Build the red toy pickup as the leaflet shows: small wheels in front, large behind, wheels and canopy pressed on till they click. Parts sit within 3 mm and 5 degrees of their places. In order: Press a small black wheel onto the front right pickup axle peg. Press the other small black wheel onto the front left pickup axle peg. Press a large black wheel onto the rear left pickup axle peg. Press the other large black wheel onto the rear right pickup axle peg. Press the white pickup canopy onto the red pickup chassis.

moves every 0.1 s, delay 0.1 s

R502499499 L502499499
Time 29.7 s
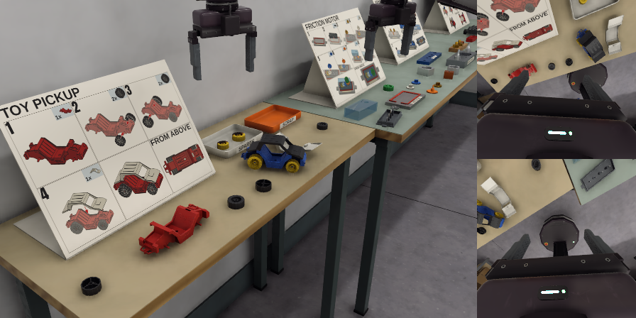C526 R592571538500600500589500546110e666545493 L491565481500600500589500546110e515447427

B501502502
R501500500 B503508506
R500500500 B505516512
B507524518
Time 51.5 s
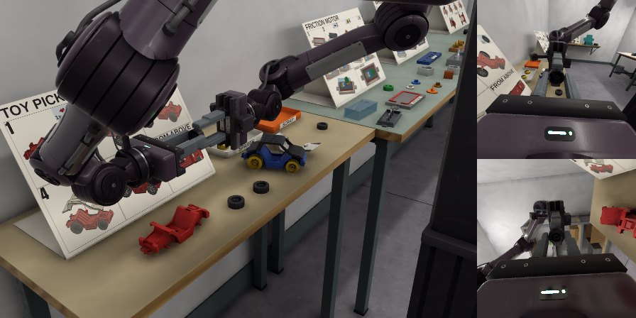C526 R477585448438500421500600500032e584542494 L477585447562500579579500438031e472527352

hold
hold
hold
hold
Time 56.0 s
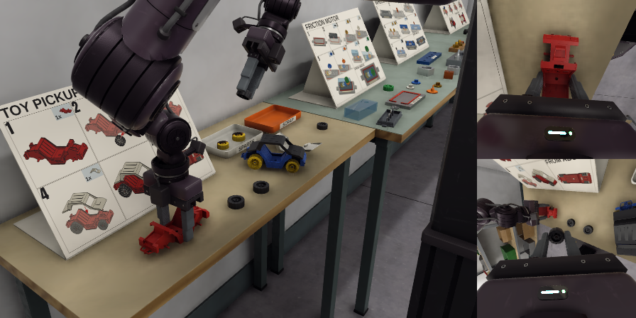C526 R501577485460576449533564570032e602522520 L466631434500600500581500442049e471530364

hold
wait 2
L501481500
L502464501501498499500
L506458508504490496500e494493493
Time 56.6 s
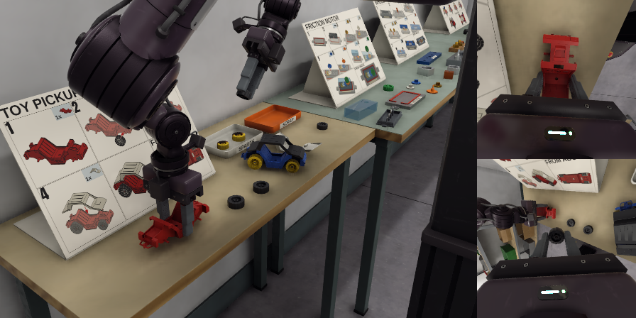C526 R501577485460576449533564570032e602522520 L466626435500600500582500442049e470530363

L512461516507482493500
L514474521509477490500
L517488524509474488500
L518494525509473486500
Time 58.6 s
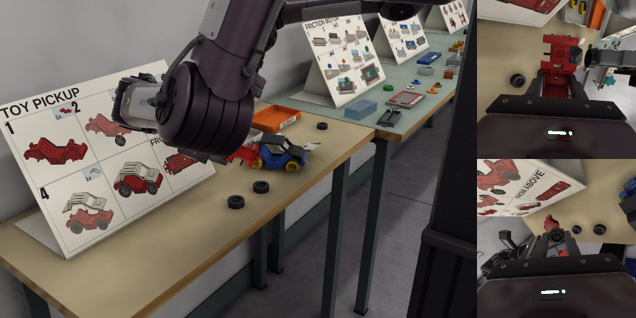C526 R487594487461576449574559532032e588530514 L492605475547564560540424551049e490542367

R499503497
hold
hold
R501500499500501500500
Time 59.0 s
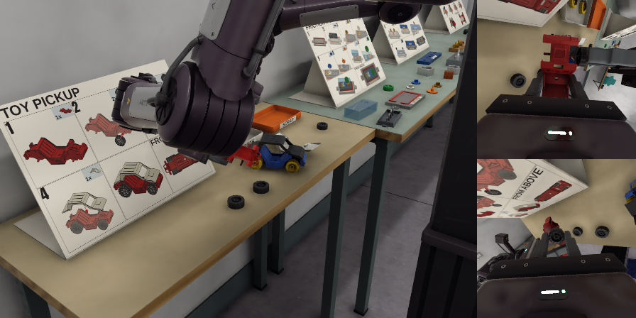C526 R486596486460577449574559532032e587531513 L492605475547565560540424551049e490542367

R501501498499502500500
R500502497
R499503497
R498504496
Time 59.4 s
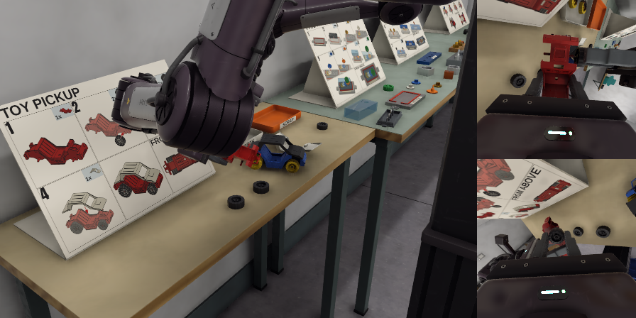C526 R486597485460576449574560530032e587532512 L492605475547565560540424551049e490542367

R498505496
R499503497
hold
hold
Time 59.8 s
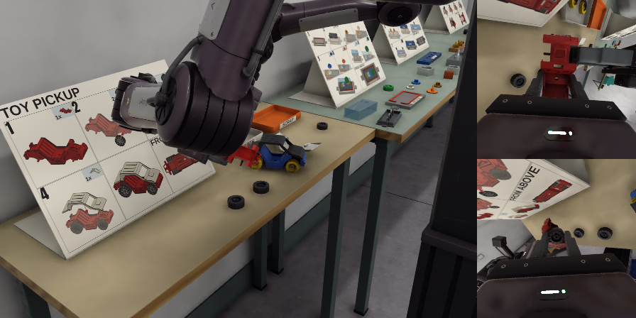C526 R485599484459576449574560530032e586532511 L492605475547565560540424551049e490542367

R499503496 L502497501501500500500
R497506494 L503496502502500500500
R497506494 L503495503
R498506494 L504492505503502500500
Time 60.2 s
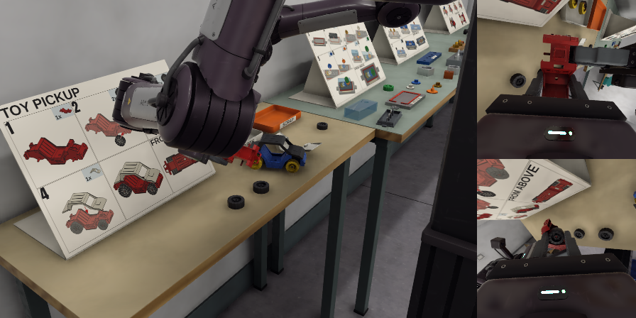C526 R485600483460576449574560530032e585533511 L492605474547565560539424551049e490542367

R498506495
R499505495
R501501497 L504494503504502501500
R503497499 L502497501503501500500
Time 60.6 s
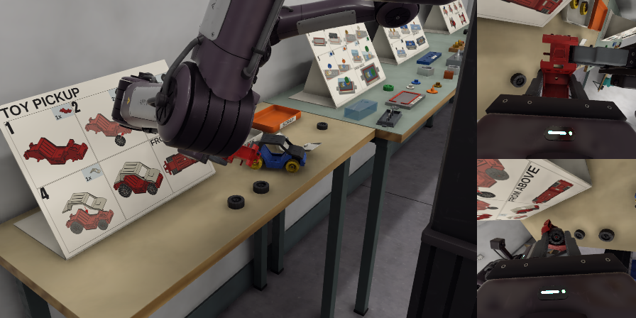C526 R484600483460576449574560530032e585533510 L492605475547565560539424552049e490542367

R504495501 L501499499502501500500
R505493502 L500501498500500500500
R504494502 L499502498
hold
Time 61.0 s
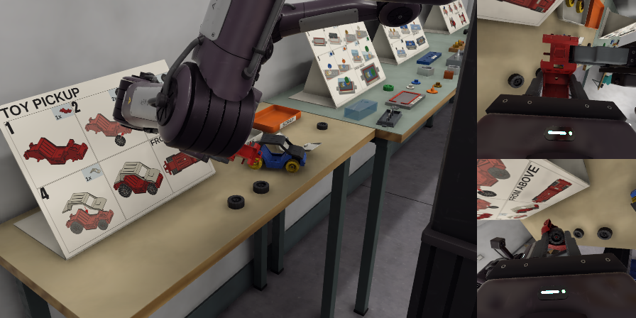C526 R485599484460577450575559530032e586533511 L493604475548564561540423549049e490542367

hold
R500498500
R499500498500500500510
hold
L499502498499499500500
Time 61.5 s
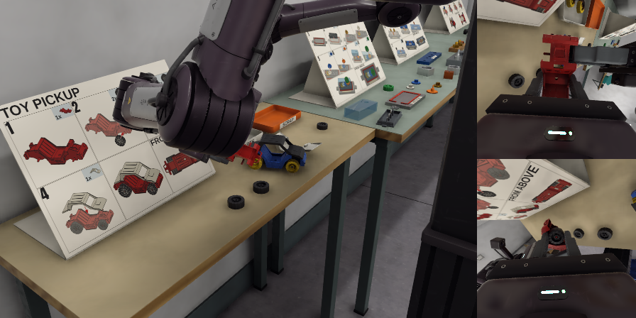C526 R485600483460577450575559530032e586533511 L493604475548564560540423550049e490542367

hold
R503497502
R509486510
R518476520501499500500
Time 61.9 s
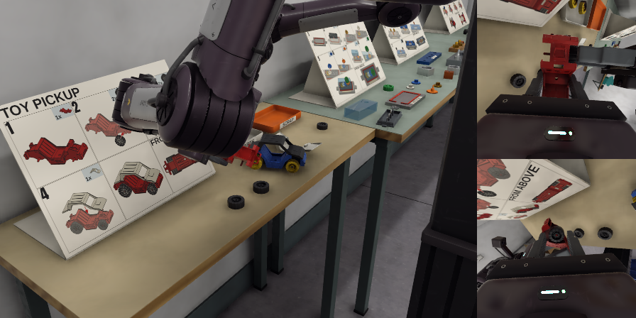C526 R486598484460577450575559530042e587532512 L492605475547564560540424551049e490542367

R531484534505497498500
R542499545509495496512
R546509550512494496500
R547514551513494495500 L500499499
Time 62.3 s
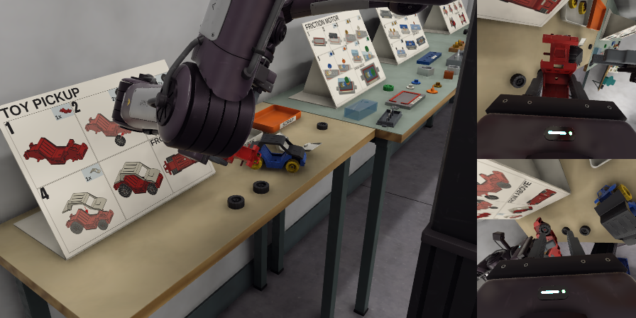C526 R498594498464581454575554537042e595526518 L492605475547564560540423551049e490542367

R547516550513493495500
R547516550512493495500
R547515550512493494500
R547514551512493494500
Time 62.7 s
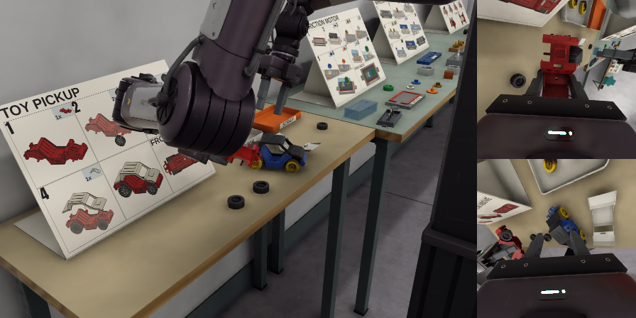C526 R518600520474591467574541554054e605518523 L492605475547564560540424551049e490542367

R547514551512493494500
R548514550512493493500
R547514549512492492500
R546514550512492493500
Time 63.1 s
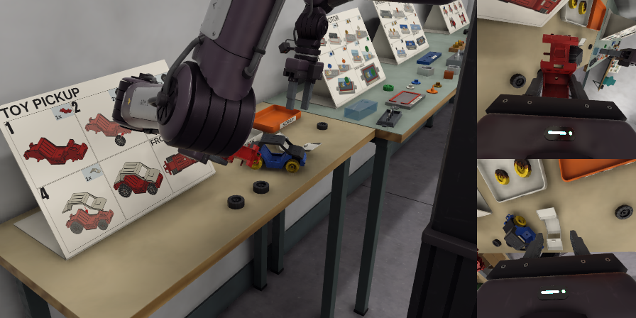C526 R539607543486597482570523568054e611511525 L492605475547565560540424551049e490542367

R546516549511493493500
R542520544510494493500
R527525529507496495500
R512527512504498498500
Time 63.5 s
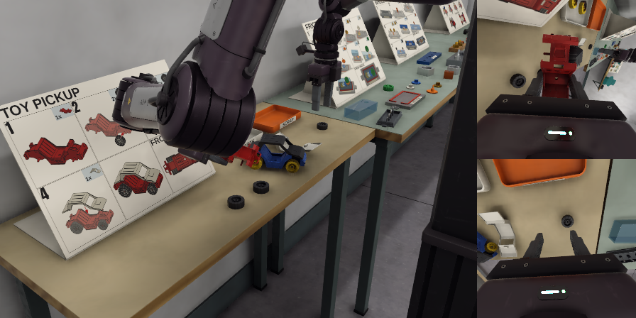C526 R559615565498600497563504577054e612509527 L492605475547565560540424551049e490542367

R503517501
R500505498
hold
hold
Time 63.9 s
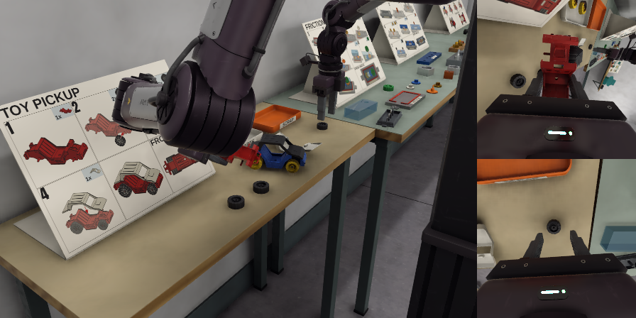C526 R562623568500600500562500579054e609512526 L492605475547564560540424551049e490542367

hold
hold
R499498499
L500499498
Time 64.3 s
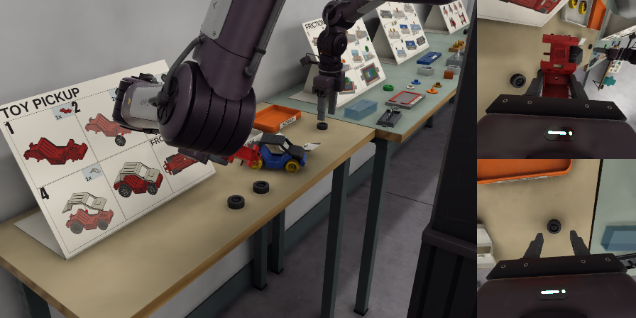C526 R562623568500600500562500579054e609512526 L492605475547565560540424551049e490542367

hold
hold
hold
R497507499 L500499499506509508500
R495514499 L500499499513518517500
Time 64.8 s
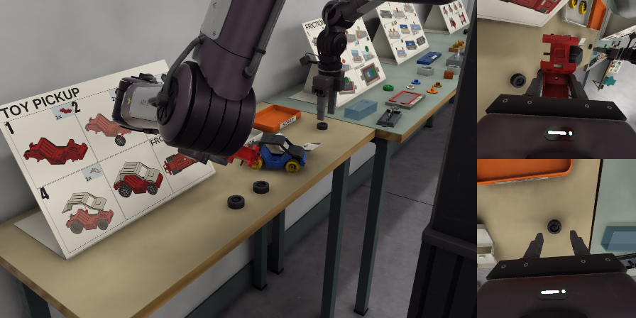C526 R562623568499600500562500578054e608512526 L492605474547564560542424549049e490542367

R495516498 L499500499519525524500
R498513499501500499462 L500499498522530528500
R500507499 L500499498523532530500
R500502499500500500500 L500499498524533530500
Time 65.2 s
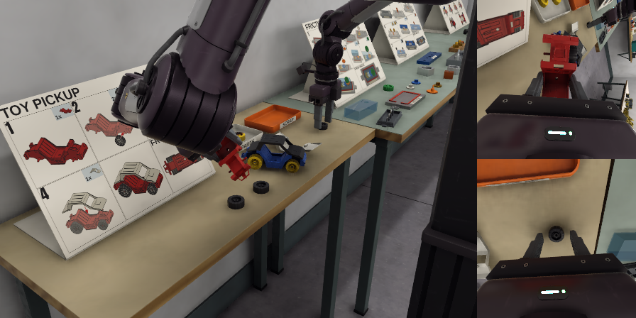C526 R560630568500600500562500579054e603516525 L492605474547565560580439503049e485540365

R501499499 L501499499525533531500
L501499499525533531500
L500499498524533531500
L499499498524533531500
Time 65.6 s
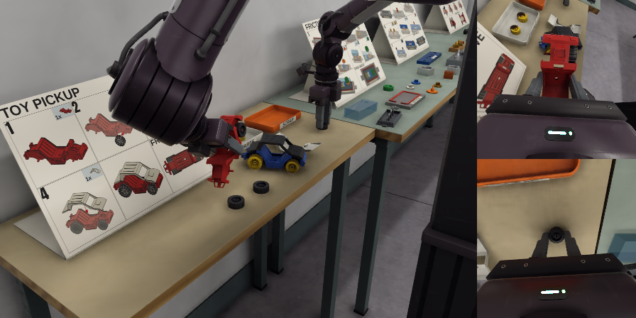C526 R560630568500600500562500578031e602517524 L492605475547564560583490445049e478536364

L500499499524533531500
L500499499524533531500
L500499499524533531500
L500499498524532531500
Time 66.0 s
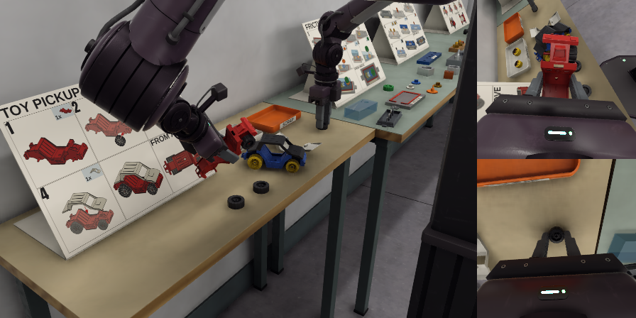C526 R560630568500600500562500578031e602517524 L492605475547565560539546420049e472532364

L501500498524532530500
L500500498523531528500
L499499499518525523500
L500499499513517517500
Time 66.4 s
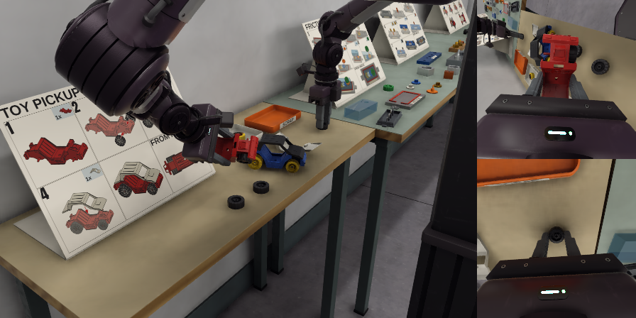C526 R560630568500600500562500579031e602517524 L492605474547564560476575439049e467527365

L501499499507509509500
L501499498
hold
L500499498500500500500
R500496498
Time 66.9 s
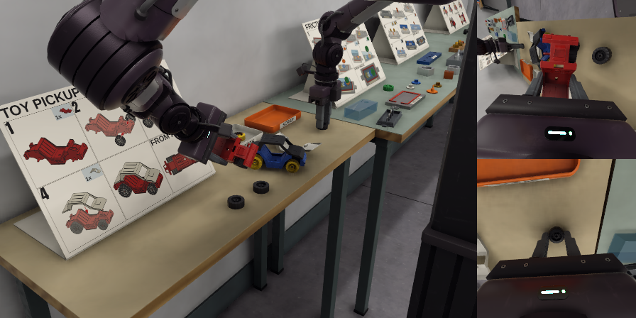C526 R560630568500600500562500578031e602517524 L492605474547564560461576449049e465526365

R500482498e508489505
R500466496
R493457484497498502500
R484456470495497504500
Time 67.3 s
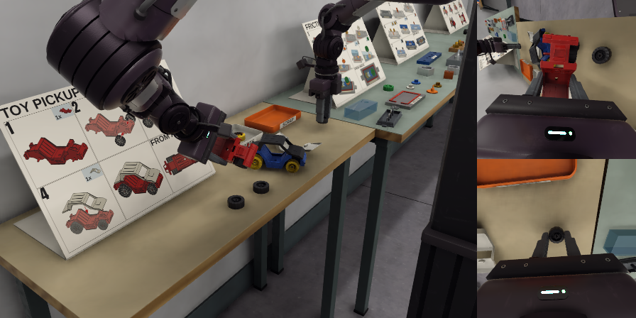C526 R560623568500600500562500578031e607512526 L492605474547565560461576449049e465526365

R476465456493496506500
R471477446491494508500
R468484442490494508500 L500500499
R468485442490494508500
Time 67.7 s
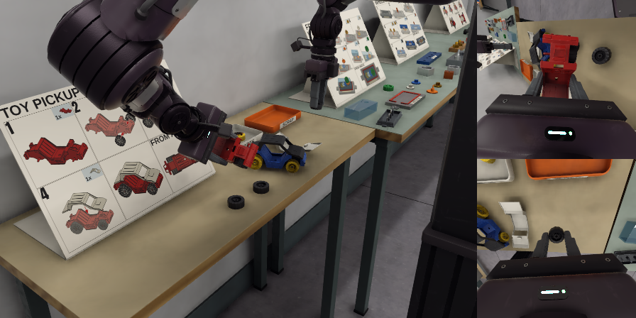C526 R551608551492599491556512582031e615506527 L492605474547565560461576449049e465526365

R468485441490494509500
R468484442490494510500
R469484442491494510500
R469484442491495509500e494509497
